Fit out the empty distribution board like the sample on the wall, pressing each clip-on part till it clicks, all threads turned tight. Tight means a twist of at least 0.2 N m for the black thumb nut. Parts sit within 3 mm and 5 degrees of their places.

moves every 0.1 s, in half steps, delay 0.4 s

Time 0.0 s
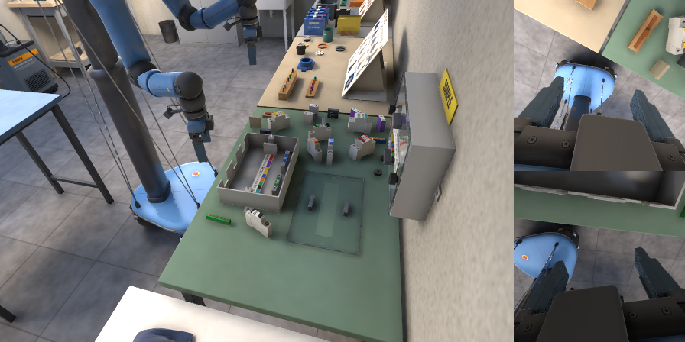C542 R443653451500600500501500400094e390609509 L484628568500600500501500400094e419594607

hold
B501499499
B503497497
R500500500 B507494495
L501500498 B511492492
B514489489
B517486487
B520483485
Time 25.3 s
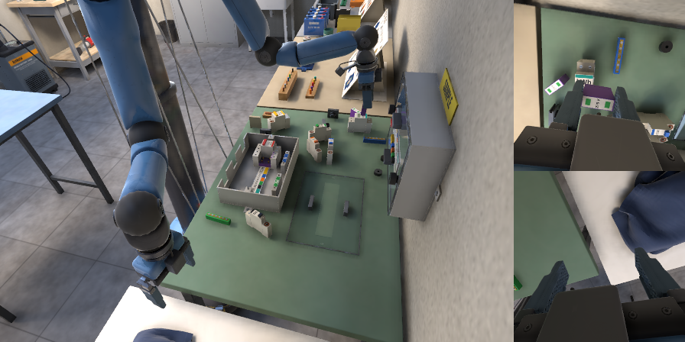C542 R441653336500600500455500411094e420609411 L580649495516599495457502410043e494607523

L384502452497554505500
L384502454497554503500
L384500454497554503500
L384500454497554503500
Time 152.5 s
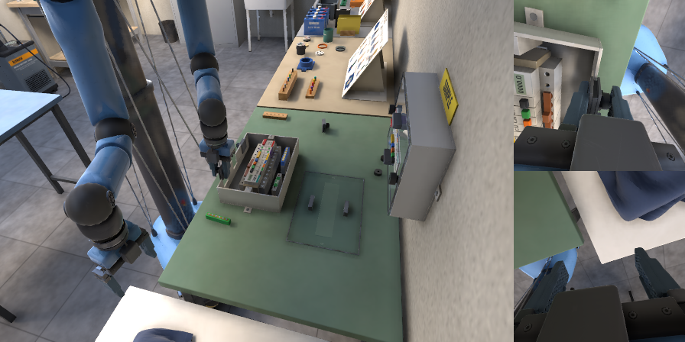C542 R417653342500600500455500411094e397609418 L456666434495600502404494528030e444608512

L500530500
L500522500
L500512500
hold
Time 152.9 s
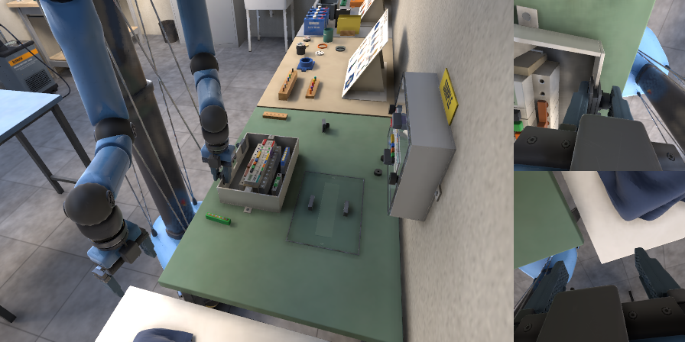C542 R417653342500600500455500411094e397609418 L456673434495600502404494528030e444608511

hold
hold
L500504500500500500511
L500502500
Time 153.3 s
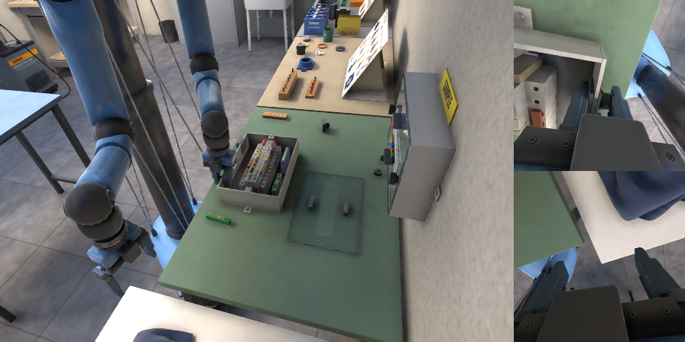C542 R417653343500600500455500411094e397609418 L456675434495600502404495528030e444608511

hold
L500500500
hold
L501496502
L501496502
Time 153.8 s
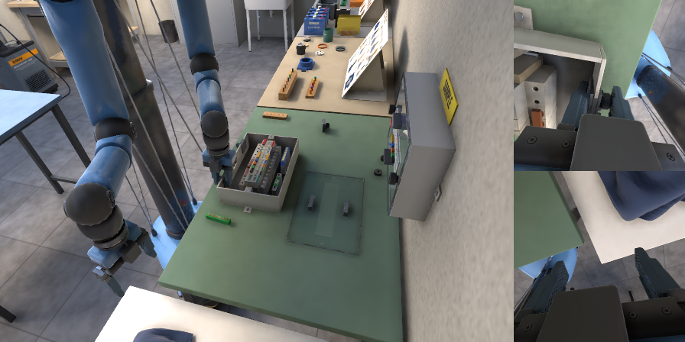C542 R417653342500600500455500411094e397609418 L456676434495600502404495528041e444608511

L500492500
L500470500
L501446502
L508420508
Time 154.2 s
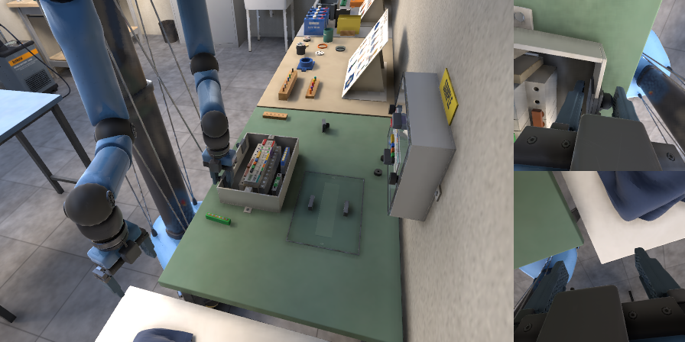C542 R417653342500600500455500411094e397609418 L456675434495600502404495528041e444608512

L521404517500498500504
L548422539500496500500
L574454559502496499500
L589486571502496499500
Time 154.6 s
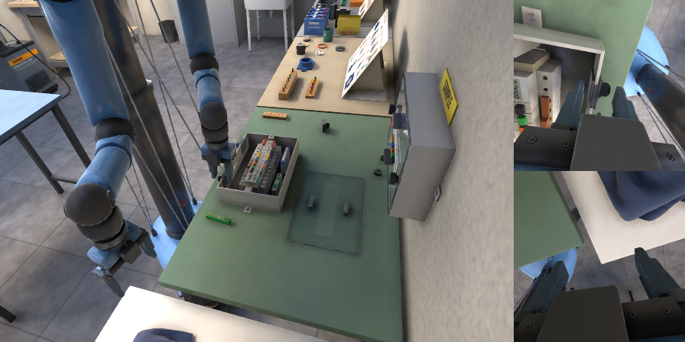C542 R417653342500600500455500411094e397609418 L457664435495600501404495528041e444609513

L594508574501494498500
L595518576501494498500
L592520575499494498500
L592520575499494498500
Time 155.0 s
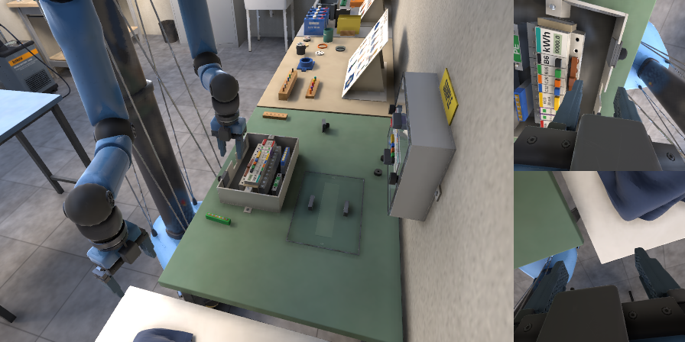C542 R417653342500600500455500411094e397609418 L471652446495600501403495526045e446610519

L592520575501494498500
L594520574501494498500
L594520574499494496500
L594520574499494496500
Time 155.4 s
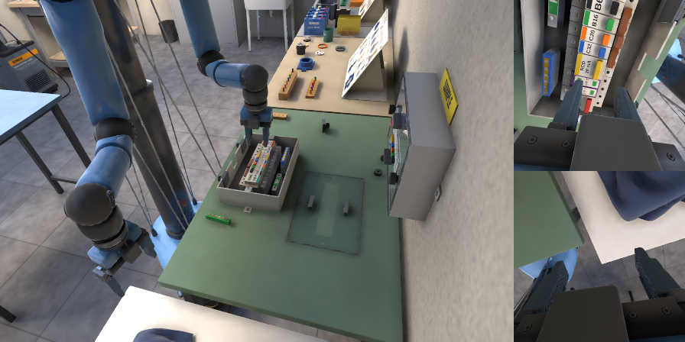C542 R417653342500600500455500411094e397609418 L491656462496600501402496521045e448611526

L595520576501494498500
L595520576501494498500
L594520574
L596520574501494498500
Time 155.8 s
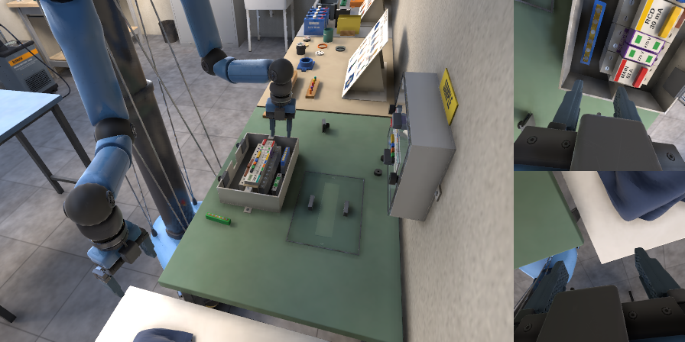C542 R417653342500600500455500411094e397609418 L512661478497600500401497516045e452611529

L595518576501494496500
L592518575499494496500
L584518569499494498500
L566514553
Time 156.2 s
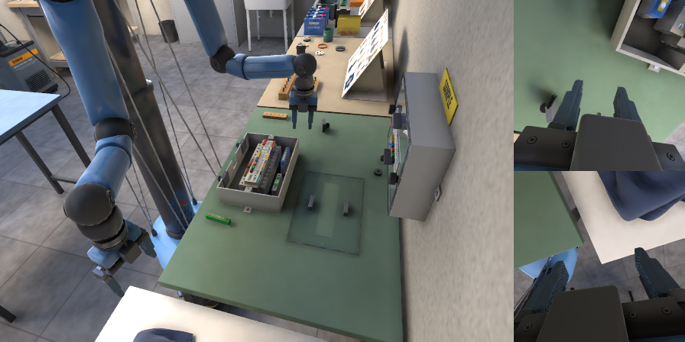C542 R417653342500600500455500411094e397609418 L532665494498600500401498512045e461609529

L547508535501498498500
L524504519
hold
L500498500
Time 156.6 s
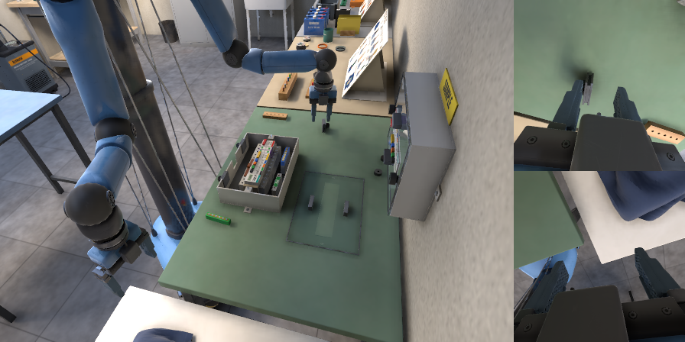C542 R417653343500600500455500411094e397609418 L550669509499600500400499509045e473606530

L500498500
L500504500
L500530500
L502556499
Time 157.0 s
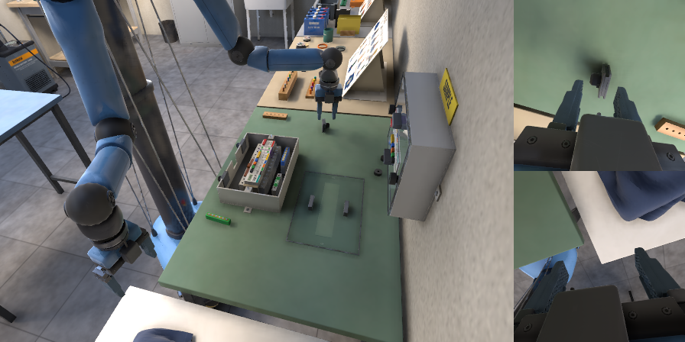C542 R417653342500600500455500411094e397609418 L553669511500600500400500508045e475605531

L502560499499500498500
L500550500499500498481
L498528501
L500508500
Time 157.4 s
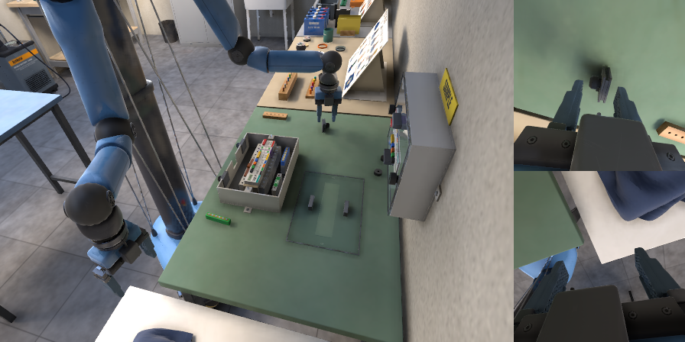C542 R417653342500600500455500411094e397609418 L553676511499600500400499508045e477604530

hold
hold
hold
L500494500
